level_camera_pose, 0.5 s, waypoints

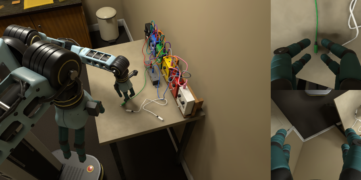R -141 443 231, 0 100 0, 23 0 97, 112, tips 19 -66 131, 19 66 131, -19 66 131, -19 -66 131. L -84 827 627, 4 100 3, 65 0 -76, 20, tips 19 18 132, 19 -18 131, -19 -19 132, -19 18 132. Base. Camera 888, -3 78 62, 100 4 0
R465611308500600500523500597112t500500500i500500500m500500500r500500500 L479707407504600503565500424020t500500500i500500500m500500500r500500500 B500500500

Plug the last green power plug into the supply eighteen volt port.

L479718407504600503567500425020r500500499
